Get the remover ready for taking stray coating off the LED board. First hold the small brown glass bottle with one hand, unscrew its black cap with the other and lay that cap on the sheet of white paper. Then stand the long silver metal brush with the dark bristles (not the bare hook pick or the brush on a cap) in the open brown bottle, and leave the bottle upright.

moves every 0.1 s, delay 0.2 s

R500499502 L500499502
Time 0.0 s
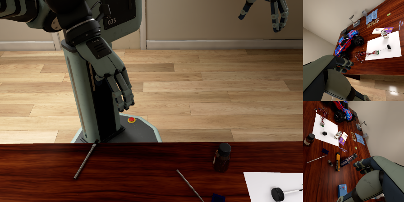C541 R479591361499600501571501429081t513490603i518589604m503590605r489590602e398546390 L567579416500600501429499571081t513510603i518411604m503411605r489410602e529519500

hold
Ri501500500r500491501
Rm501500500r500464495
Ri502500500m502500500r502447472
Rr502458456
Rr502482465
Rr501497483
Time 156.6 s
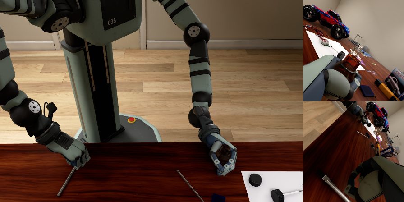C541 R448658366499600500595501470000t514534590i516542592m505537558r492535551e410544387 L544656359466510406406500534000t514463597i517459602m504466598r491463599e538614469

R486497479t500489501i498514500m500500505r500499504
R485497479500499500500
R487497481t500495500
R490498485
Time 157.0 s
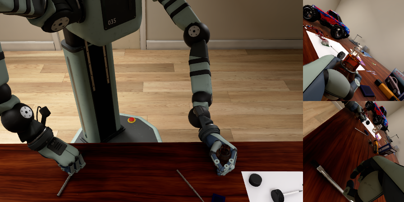C541 R444657360499600500595501470004t514527591i516550592m505536560r492534554e408545387 L544656359466510406406500534000t514463597i517459602m504466598r491463599e538614469

R494498491
hold
hold
hold
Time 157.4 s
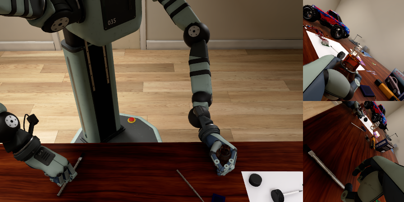C541 R439657353499600500596501471012t514522591i514557592m505537563r492534555e407547386 L544656359466510406406500534000t514463597i517459602m504466598r491463599e538614469

R499509501
R499518501500499500500
R499519501e493519492
R500515501e494516494
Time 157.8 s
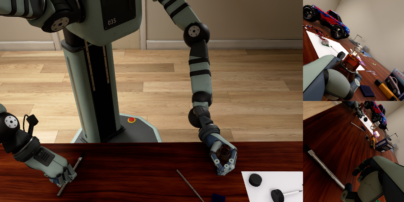C541 R439658353499600500596501471012t514522591i514557592m505537563r492534555e406548386 L544656359466510406406500534000t514463597i517459602m504466598r491463599e538614469

R500511501
R500508502499500500500
R500504501
R500501501
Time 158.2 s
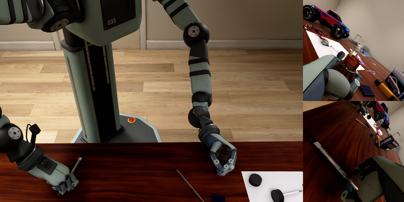C541 R439665353499600501596501472012t514522591i514557592m505537563r492534555e404554383 L544656359466510406406500534000t514463597i517459602m504466598r491463599e538614469

hold
hold
hold
hold
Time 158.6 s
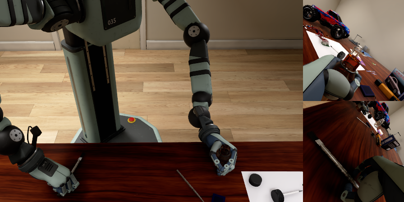C541 R439667353499600500596501472012t514522591i514557592m505537563r492534555e404556383 L544656359466510406406500534000t514463597i517459602m504466598r491463599e538614469

R500500501
R500501501
hold
hold
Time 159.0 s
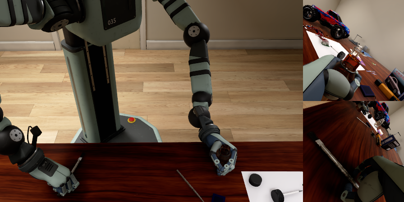C541 R439667353499600500596501472012t514522591i514556592m505537563r492534555e404556383 L544656359466510406406500534000t514463597i517459602m504466598r491463599e538614469

Rt500504500i500497501
Rt500505500i500495501
hold
Ri501495500
